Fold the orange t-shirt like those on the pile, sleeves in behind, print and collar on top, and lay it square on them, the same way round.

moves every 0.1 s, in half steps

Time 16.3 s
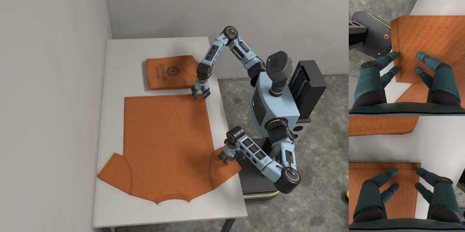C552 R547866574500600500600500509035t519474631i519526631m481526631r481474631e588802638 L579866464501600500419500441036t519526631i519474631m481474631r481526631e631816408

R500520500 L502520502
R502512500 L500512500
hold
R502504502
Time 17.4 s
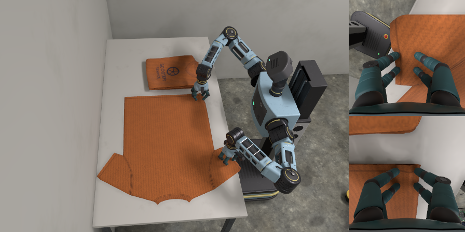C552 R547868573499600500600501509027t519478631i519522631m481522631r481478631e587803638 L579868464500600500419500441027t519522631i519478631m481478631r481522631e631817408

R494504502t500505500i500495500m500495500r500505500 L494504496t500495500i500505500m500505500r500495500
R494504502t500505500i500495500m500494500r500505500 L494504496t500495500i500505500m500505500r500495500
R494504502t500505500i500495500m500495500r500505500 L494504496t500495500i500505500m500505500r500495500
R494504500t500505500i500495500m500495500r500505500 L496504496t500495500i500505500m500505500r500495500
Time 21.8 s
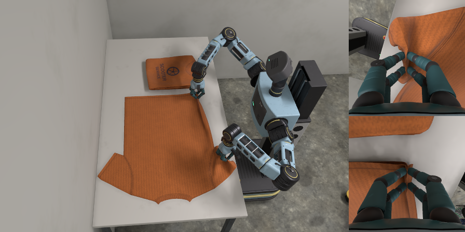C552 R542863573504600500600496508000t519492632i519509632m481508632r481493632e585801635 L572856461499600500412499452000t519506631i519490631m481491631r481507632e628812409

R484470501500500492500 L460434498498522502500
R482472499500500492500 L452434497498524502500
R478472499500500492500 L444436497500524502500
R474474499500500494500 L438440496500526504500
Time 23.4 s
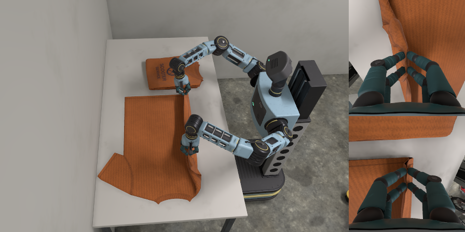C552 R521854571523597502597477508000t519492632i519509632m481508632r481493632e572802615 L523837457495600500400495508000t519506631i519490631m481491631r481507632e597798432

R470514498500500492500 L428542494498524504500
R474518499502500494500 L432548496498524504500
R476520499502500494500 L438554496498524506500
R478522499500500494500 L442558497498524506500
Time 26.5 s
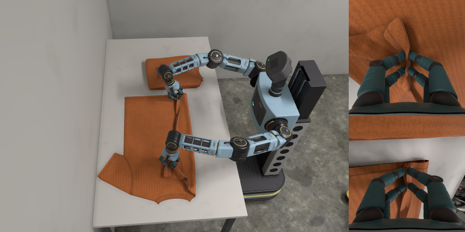C552 R512865571533594503594466508008t519486630i519511630m481511630r481489630e565813599 L500865455491600499410492544009t519513630i519488630m481489629r481511630e581814446

R500498500500500504500t500485501m500519501r500482501 L496498504m500482501r500518501
R498498500500500504500t500495500i500508500m500508500r500492500 L494498506t500505500i500493500m500492500r500508500
R496498502500500504500i500502500m500502500r500498500 L494498504500500502500m500498500r500501500
R496500502500500504500t500502500m500499500r500501500 L496500504500500504500
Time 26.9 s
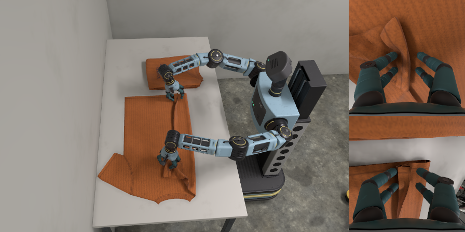C552 R511864570532595502595468508038t519473631i519527631m481527631r481473631e565813599 L499865456491600499411492544038t519527631i519473631m481473631r481527631e580814448

R496500500500500504500t500503499i500496499m500496499r500504499 L496498504t500499500
R494498500500500504500t500506499i500490498m500490498r500509498 L496498504m500501500
R494498500500500504500t500506499i500489498m500489498r500511498 L496498504
R494498500500500504500i500493499m500493499r500507499 L496500504500500502500
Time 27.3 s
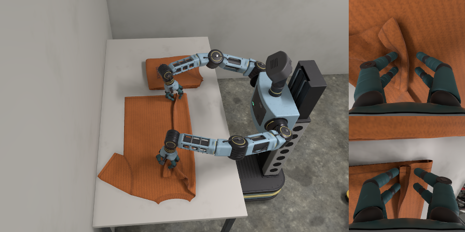C552 R510864570530595502595470508026t519478630i519520630m481520630r481479630e565813598 L497865456489599499411491544037t519526631i519474631m481473631r481526631e580814449

R494498500500500506500t500496501i500506501m500506501r500495501 L496498504
R494496500500500508500r500492502 L496498504500500504500
R492494502499500510500 L498494504
R490492501499500512500i500504501 L498490504
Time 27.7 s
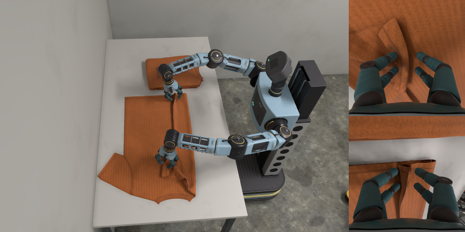C552 R508864570527596502596473508032t519475631i519523630m481523631r481477631e565812599 L496865457488599499411489544037t519526631i519474631m481474631r481526631e579815449

R488488499499500514500 L498484504498500502500
R488484499499500516500 L496482504
R490480499499500516500 L498478504500500502500
R494478502499500514500 L500476502
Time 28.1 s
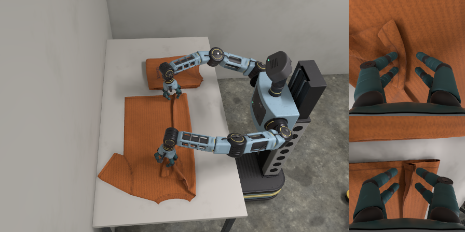C552 R506862570519598502598481508036t519474631i519526631m481526631r481474631e566810601 L495863457487599499411489544037t519526631i519474631m481474631r481526631e579814452

R500478500499500514500 L504476502500500498500
R506478500499500512500e513476519 L510476503500500494500
R512476501499500512500 L516476503500500492500
R520476503499500510500 L526474503501500490500
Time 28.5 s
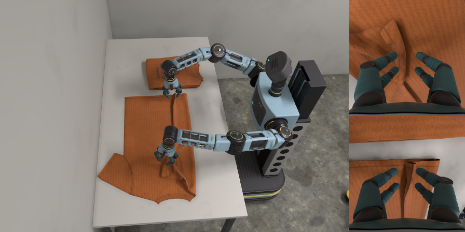C552 R505858570510599501599490508036t519474631i519526631m481526631r481474631e568806605 L495859458490599499411491544037t519526631i519474631m481474631r481526631e578813455

R526474501499500510500 L532472504501500490500
R532472502497500510500 L540472504501500490500
R534470502497500510500 L544472504501500490500
R534472502497500510500 L542472504501500490500
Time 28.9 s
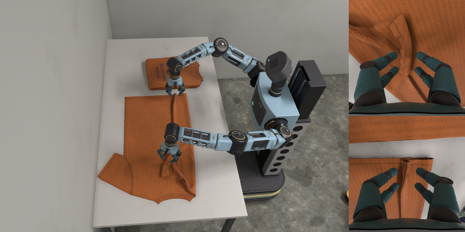C552 R509855570505600501600495508036t519474631i519526631m481526631r481474631e572801612 L500855458494600500410495544036t519526631i519474631m481474631r481526631e580810452

R532476504500500508500 L538476502501500490500
R524482503 L530482502
R518486503500500502500 L522490503
L514494501500500498500
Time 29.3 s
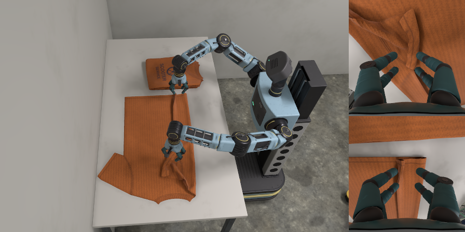C552 R513851571500600500600500508036t519474631i519526631m481526631r481474631e575798617 L506851459499600500410499544036t519526631i519474631m481474631r481526631e582808449

hold
hold
hold
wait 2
Le498496508
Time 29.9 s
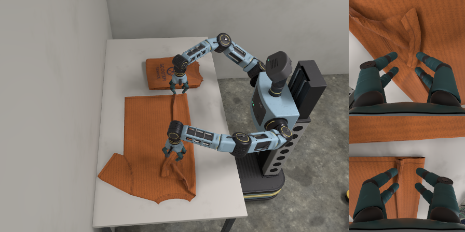C552 R514850571500600500600500508036t519474631i519526631m481526631r481474631e575798617 L506850459500600500410500544036t519526631i519474631m481474631r481526631e582808448

hold
L504498500
hold
hold
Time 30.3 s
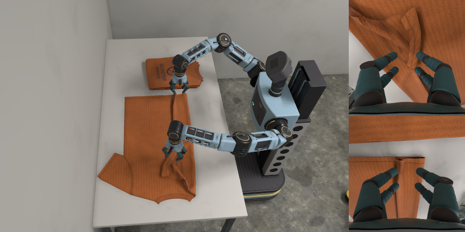C552 R514850571500600500600500508036t519474631i519526631m481526631r481474631e575798617 L507850459500600500410500544036t519526631i519474631m481474631r481526631e582807449

hold
R502500500 L504500500
hold
Re498492498 Le496496502
Re496486500 Le496490500
Re496482502 L502500500e496484498
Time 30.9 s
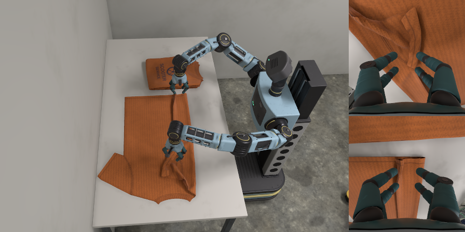C552 R514850571500600500600500508036t519474631i519526631m481526631r481474631e575797617 L507851459500600500410500544036t519526631i519474631m481474631r481526631e582806448

R502500500e494480504 Le496482496
Re494478504 Le496480494
Re494474504 Le496476492
Re492470504 L504500500e496472492
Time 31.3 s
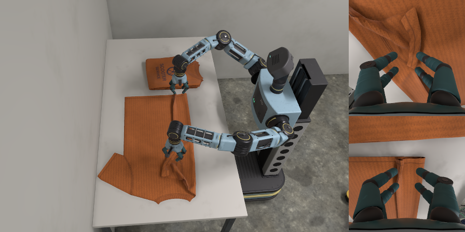C552 R514850571500600500600500508036t519474631i519526631m481526631r481474631e574793618 L507851459500600500410500544036t519526631i519474631m481474631r481526631e582802446

R504500500e492468504 Le496470492
Re492466502 Le496470494
Re492468502 Le496470496
Re492470500 Le496472496
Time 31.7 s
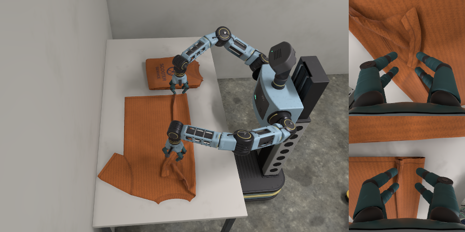C552 R514851571500600500600500508036t519474631i519526631m481526631r481474631e574787619 L507851459500600500410500544036t519526631i519474631m481474631r481526631e582796444

Re490472499 Le494474498
Re490470499 Le494474500
Re490470499 Le494472500
Re490468497 Le494470502
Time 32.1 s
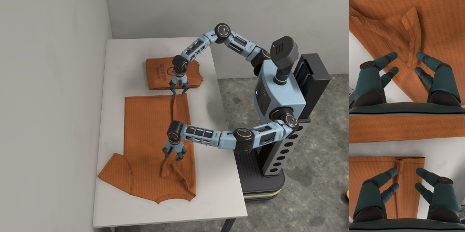C552 R514851571500600500600500508036t519474631i519526631m481526631r481474631e572782619 L507851459500600500410500544036t519526631i519474631m481474631r481526631e582791443

R502498500e490468497 Le494472502
R502498500e490468495 L504498500e494472504
Re490472495 Le494476504
Re492478496 Le494480504
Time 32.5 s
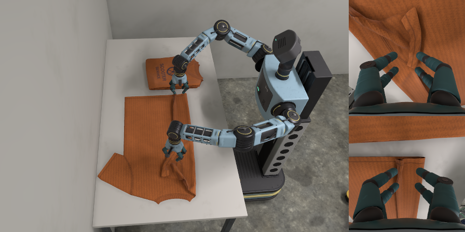C552 R514851571500600500600500508036t519474631i519526631m481526631r481474631e571776619 L507851459500600500410500544036t519526631i519474631m481474631r481526631e582786443

hold
R502496500e496490498 L502496500e496490506
Re496496498
hold
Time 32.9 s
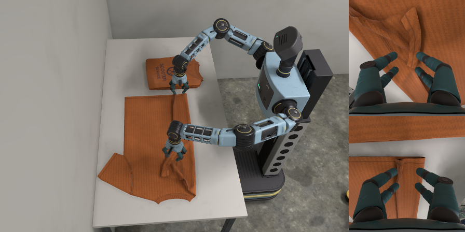C552 R514850571500600500600500508036t519474631i519526631m481526631r481474631e570774619 L507851459500600500410500544036t519526631i519474631m481474631r481526631e581784443

L504498500
hold
hold
hold
B505500500
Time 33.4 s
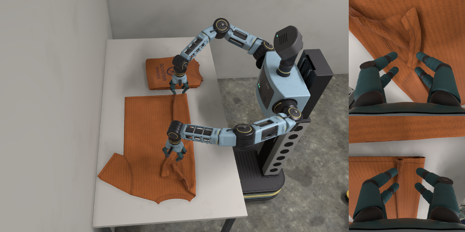C552 R514850571500600500600500508036t519474631i519526631m481526631r481474631e570774619 L507851459500600500410500544036t519526631i519474631m481474631r481526631e581783443

B512500500
B520500500
R498502500500500500500 B528500499
B535500499
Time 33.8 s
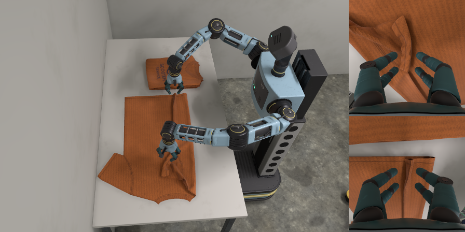C552 R505850570500600500600500508036t519474631i519526631m481526631r481474631e563774618 L497851458500600500410500544036t519526631i519474631m481474631r481526631e573784443

B541500499
B546501500
B550501499
R500500500 B553500499
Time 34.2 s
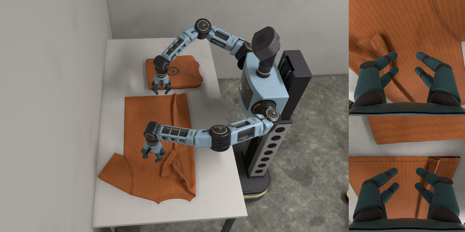C552 R485850568500600500600500508036t519474631i519526631m481526631r481474631e544774616 L477851457500600500410500544036t519526631i519474631m481474631r481526631e555783441

B555500499
B555500500
B553501499
B551501499
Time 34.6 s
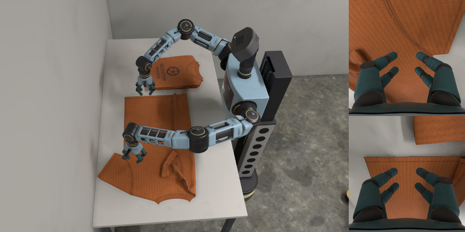C552 R462851567500600500600500508036t519474631i519526631m481526631r481474631e522774615 L454851455500600500410500544036t519526631i519474631m481474631r481526631e532783439

B547500499
B542500500
B537500500
B530500500
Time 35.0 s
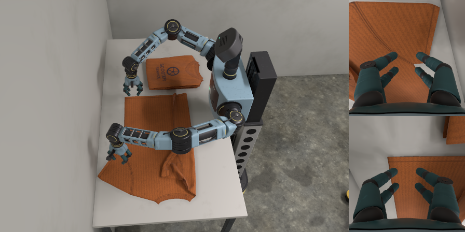C552 R445850565500600500600500508036t519474631i519526631m481526631r481474631e504774613 L437851454500600500410500545036t519526631i519474631m481474631r481526631e514783437

B523500499
B515500499
hold
hold
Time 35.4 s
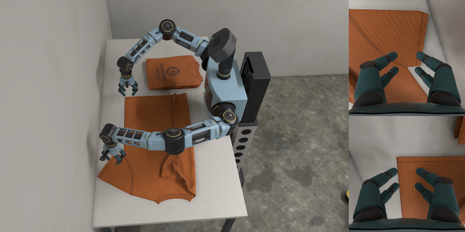C552 R440851565500600500600500508036t519474631i519526631m481526631r481474631e497774613 L432851454500600500411500545036t519526631i519474631m481474631r481526631e507783436

hold
hold
hold
hold
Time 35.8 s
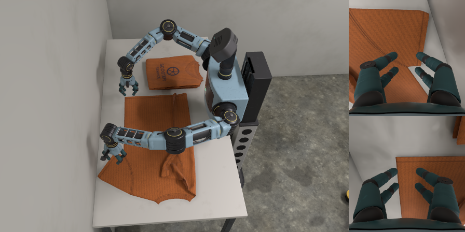C552 R440850565500600500600500508036t519474631i519526631m481526631r481474631e497774613 L432851454500600500411500545036t519526631i519474631m481474631r481526631e507783437

hold
hold
R504500500 L504500500
R502504500 L500504500
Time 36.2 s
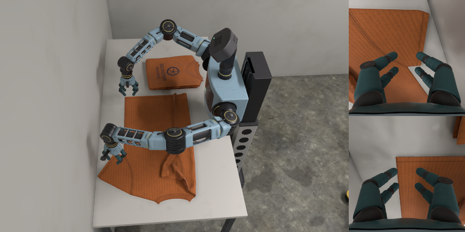C552 R440850565500600500600500508036t519474631i519526631m481526631r481474631e497774613 L432851454500600500411500545036t519526631i519474631m481474631r481526631e507783437

R500510500 L498510500
R500516500 L496514500
R500522500 L494520500
R500528500 L492528500
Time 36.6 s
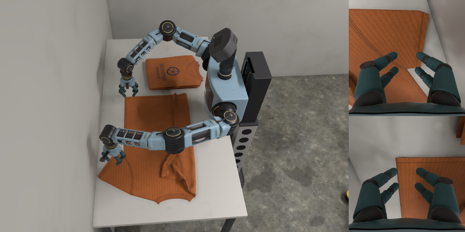C552 R440853565500600500600500508036t519474631i519526631m481526631r481474631e497775612 L431853453500600500411500545036t519526631i519474631m481474631r481526631e506785438

R500534500 L488536501
R498540500 L486540499
R498544500 L484542499
R498544500 L484542499
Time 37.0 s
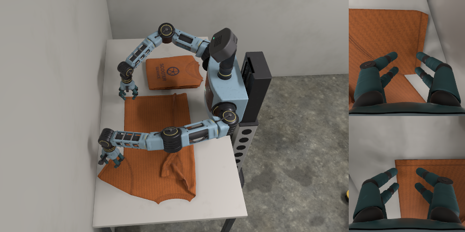C552 R439860565500600500600500508036t519474631i519526631m481526631r481474631e495778611 L428860453500600500411500545036t519526631i519474631m481474631r481526631e503790442

R500540500 L486540499
R500536500500498500500 L488536501
R500530500 L492528500
R500524500 L494522500
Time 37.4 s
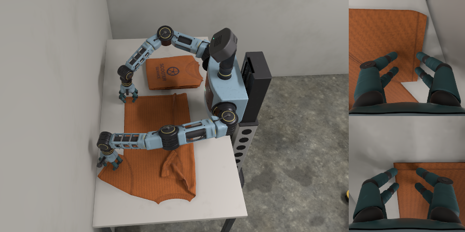C552 R439867565500600500600500508036t519474631i519526631m481526631r481474631e494782610 L425866453500600500411500545036t519526631i519474631m481474631r481526631e501796449

R502516500 L498516500
R502510500 L500510500
L502504500500498500500
hold
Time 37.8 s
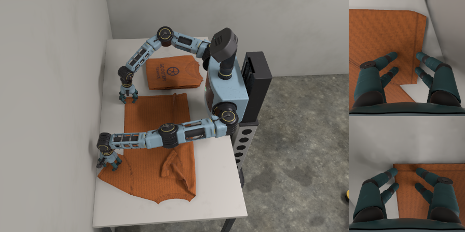C552 R439868565500600500600500508036t519474631i519526631m481525631r481474631e494783609 L425868453500600500410500545036t519526631i519473631m481474631r481526631e500798453

Li500501501r500500501
Lm500501501
Rm500501501
hold
R502502500t500505500i500495500m500496501r500505500 L506504498t500496500i500506500m500506500r500495500
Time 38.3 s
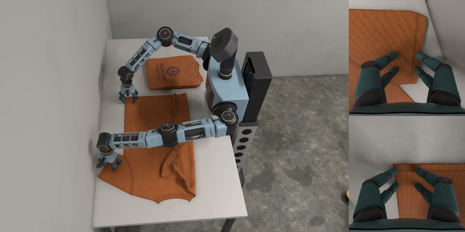C552 R439868565500600500600500508035t519474631i519526631m481525631r481474631e494783609 L425868453500600500410500544036t519526631i519474631m481474632r481525631e500799455

R506502500m500495500 L510504497
R510504501t500505500m500495500r500506500 L512504495i500506500m500506500r500495500
R512504501t500505500i500495500m500494500r500506500 L514504495t500496501i500506500m500506500r500495500
R512504501t500505500i500495500m500495500r500506500 L514504495t500496500i500506500m500506500r500495500
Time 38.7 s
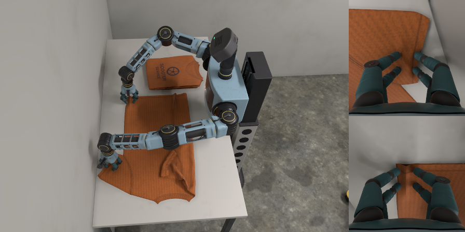C552 R440868565500600500600500509023t519480631i519520631m481520631r481481631e494783610 L426868452500600500410500544024t519521631i519481631m481481631r481520631e501797450

R510504501t500505500i500496500m500495500r500506500 L512504495t500495500i500505500m500506500r500495500
R510504501t500505500i500496500m500495500r500506500 L512504495t500495500i500505500m500506500r500495500
R510504501t500505500i500496500m500495500r500506500 L512504497t500495500i500505500m500506500r500495500
R510502501t500505500i500496501m500496500r500505500 L510504497t500495500i500505500m500506500r500495500
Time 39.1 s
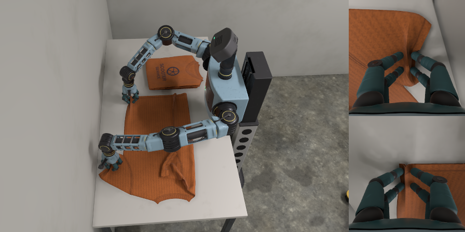C552 R442868565500600500600500508012t519486631i519514630m481514631r481487631e495782611 L427868452500600500410500544012t519515631i519486631m481487631r481514631e502796447

R508502500t500505500i500497501m500496500r500505500 L510504497t500495500i500505500m500506500r500495500
R508502500t500505500i500496501m500496501r500505500 Lt500495500i500505500m500506500r500495500
Rt500505500i500496500m500496500r500505500 L506504498t500496500i500505500m500506500r500495500
Rt500505500i500495500m500496500r500506500 Lt500495500i500505500m500506500r500495500
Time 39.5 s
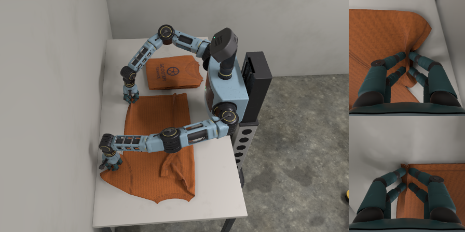C552 R443868565500600500600500509003t519491631i519511631m481510631r481491632e495782612 L428868451500600500410500544003t519510631i519491631m481491632r481510631e503795445

Rt500506500i500495500m500495500r500506500 Lt500495500i500505500m500506499r500495500
R500504500t500506499i500495500m500495500r500507499 Lt500494500i500506500m500502499r500494500
Rt500502499i500498500m500494500r500503499 Lt500498499i500503499m500504498r500497499
Rt500507497i500492497m500492497r500509496 Lt500488494i500518491m500519491r500483492
Rt500517491i500476487m500476487r500525486 Lt500478487i500532479m500534479r500469480
Rt500526484i500464475m500464475r500538473 Lt500470480i500541467m500543466r500459468
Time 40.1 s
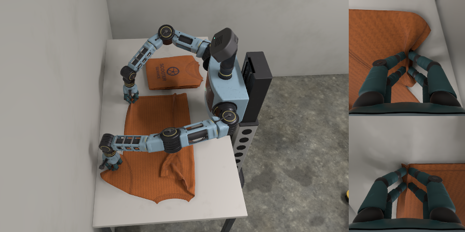C552 R442868565500600500600500508000t519493632i519509631m481509632r481493632e495782612 L428868451500600500410500544000t519509631i519492631m481492632r481509632e503795445

Rt500530480i500459469m500460469r500542466 Lt500470481i500541468
Ri500460469
Li500540469m500542467
Rr500540467
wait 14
R502502500 L504502500
R502500500500500502500 L504498498500498500500
R502496500 L506492498500496500500
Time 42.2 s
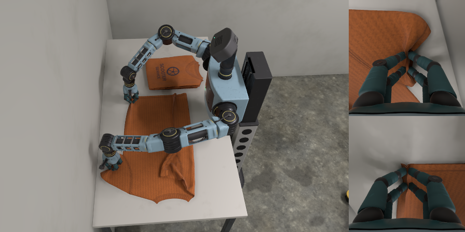C552 R442868565500600500600500509000t519493632i519509631m481509632r481494632e495782612 L428867451500600500410500544000t519509631i519492632m481492632r481509632e503795444

R504492500 L508486496500494500500
R506488500500500504500 L510478497500492500500
R508484500 L514470497500490500500
R510480501500500506500 L518462495500486500500
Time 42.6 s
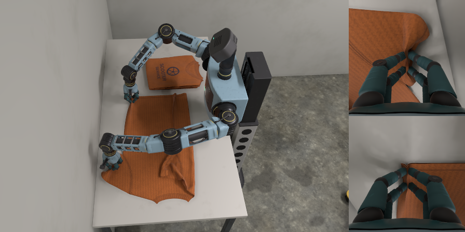C552 R443866565498600500600502509000t519493632i519509631m481509632r481494632e496780613 L429865451500600500408500540000t519509631i519492632m481492632r481509632e504792441

R510478501500500506500 L524460495500484500500
R512474503500500506500 L530454494500482500500
R516472501500500506500 L538452494500480500500
R520470501500502508500e515490523 L546448493500478500500
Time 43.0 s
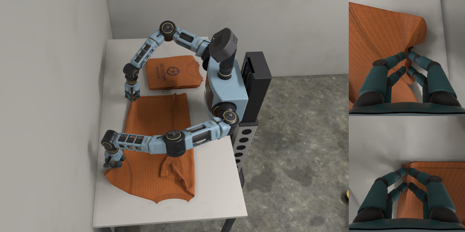C552 R444862565495600500599505509000t519493632i519509631m481509632r481494632e498778616 L433858450500600500405500531000t519509631i519492632m481492632r481509632e507786435

R524470501500500508500e517494527 L554448493500476500500
R526472501499500510500 L562450496500476498500
R528474504500500508500 L568452498502476498500
R530478504500500508500 L574458498502476498500
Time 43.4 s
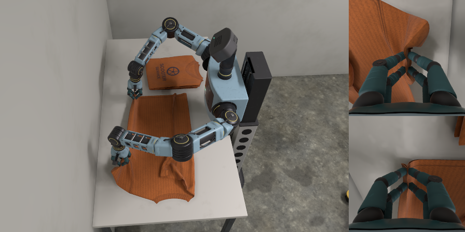C552 R448857566489599499599511508000t519493632i519509631m481509632r481494632e501776621 L443849449499600500402499517000t519509631i519492632m481493632r481509632e515780425

R532478504500500508500 L578462498502474498500e551470453
R536482502500500508500 L582468501500474498500
R536484502500500508500 L586474501500474498500
R538490502500500508500 L588480503500476498500
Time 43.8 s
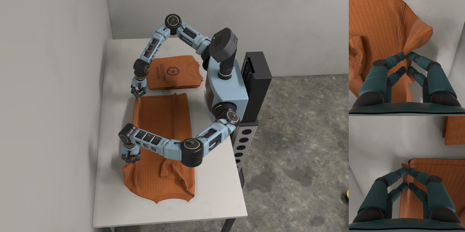C552 R453854566485599499598515508000t519493632i519509631m481509632r481494632e505773625 L456843449499600500400499503000t519509631i519492632m481493632r481509632e525775417

R536492504500500508500e519506525 L588486505500476498500
R538496502500500508500e519510525 L590492505500476498500
R538498502500500508500e518514527 L590498507500474498500
R538502504500500508500 L590504507502474496500
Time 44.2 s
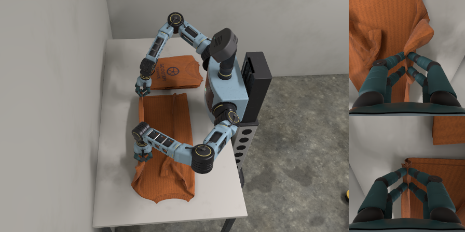C552 R459853567480598498598520508000t519493632i519509631m481509632r481494632e508774630 L468842450499600499400499490000t519509631i519492632m481493632r481509632e535775410

R536504504500500508500 L588510509502474496500
R536508504500500508500 L586516509500476496500
R534512502500500508500 L582522511500476498500
R534516502500500508500 L577526512500476498500
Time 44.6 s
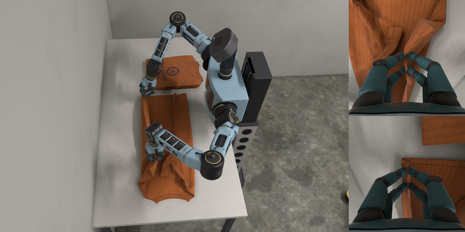C552 R465854567475597498596525508000t519493632i519509631m481509632r481494632e511776633 L484844452499600500403499474000t518509631i519492632m481493632r481509632e544779405

R530518502500500508500 L571532512500474498500
R528520502500500508500e509524517 L565536512500474498500
R526522503500500508500e509528517 L561540513500476498500
R524522503499500510500 L553542513500476500500e525528489
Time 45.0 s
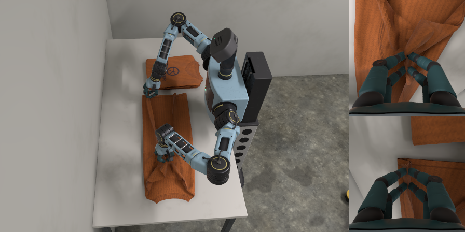C552 R469858567470595498595530508000t519493632i519509631m481509632r481494632e512779636 L496850454500600500408500460000t518509631i519492632m481493632r481509632e550784402

R520522501499500510500 L547542513500478500500e518530493
R516522501500500508500 L537542512500478500500e510526495
R514520501500500506500e502520506 L530538510500482498500
R510518501498500506500e504520508 L522534509500484498500
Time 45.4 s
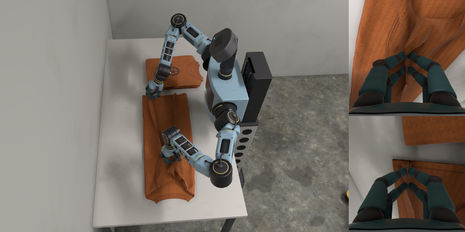C552 R472861568466594497594535508000t519493632i519509631m481509632r481494632e513782637 L502857456500600500414500449000t518509631i519492632m481493632r481509632e553788401

R510516501e504524506 L518528507500486500500
R506512500500500504500e502516506 L512524507500488500500
R506510502500500504500 L510520505502490500500
L506514504
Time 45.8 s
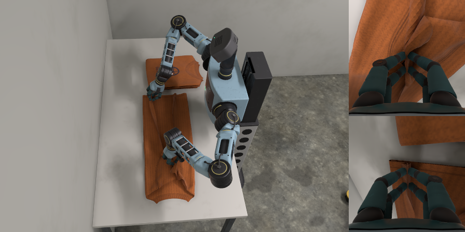C552 R473864568463593497593537508000t519493632i519509631m481509632r481494632e513785638 L504862457500600500418500443000t518509631i519492632m481493632r481509632e553789401

R502504500 L504508502500496500500
R502502500 Le498508498
hold
L502500500
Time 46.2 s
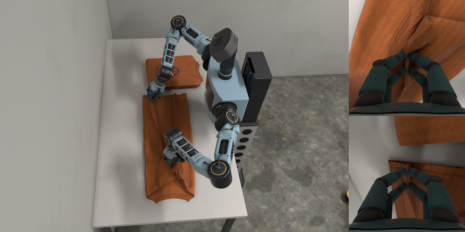C552 R473865568463593497592537508000t519493632i519509631m481509632r481494632e514786638 L505863458500600500419500442000t518509631i519492632m481493632r481509632e553790401

hold
hold
hold
hold
hold
R500500500
hold
hold
hold
hold
hold
hold
hold
hold
hold
Li500541468
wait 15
Ri500461470 Lt500472482r500460469
R502498502500500498500t500522486i500469479m500468478r500531477 Lt500479487i500533477m500533476r500468477
